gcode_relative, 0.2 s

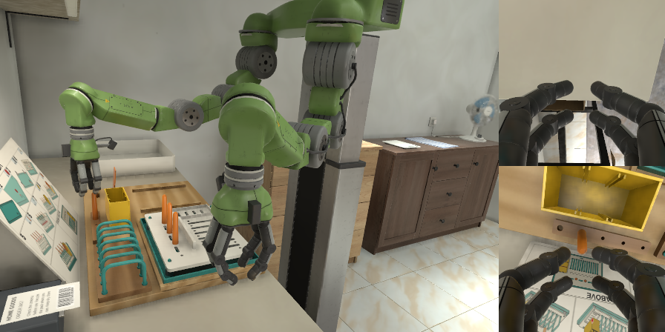R 650 -113 911, 0 0 -100, -26 97 0, 22, tips 19 -19 147, 18 19 147, -18 19 146, -18 -19 147. L 437 460 956, 0 0 -100, -100 1 0, 18, tips 18 16 146, 18 -17 147, -18 -17 147, -18 17 147. Base. Camera 653 882 1274, -45 -85 -28, -89 45 7

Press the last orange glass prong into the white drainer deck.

T1 G91 G1 X-0.5 Y-0.3 Z-12.9 A0.0 B0.0 C0.0 S20.1
T1 M100 (thumb) 0.0 1.5 0.0
T1 M100 (index) 0.0 -2.3 0.1
T1 M100 (middle) 0.0 -1.6 0.0
T1 M100 (ring) 0.0 1.4 0.0
T2 G91 G1 X0.0 Y0.0 Z0.0 A0.0 B0.0 C0.0 S17.4
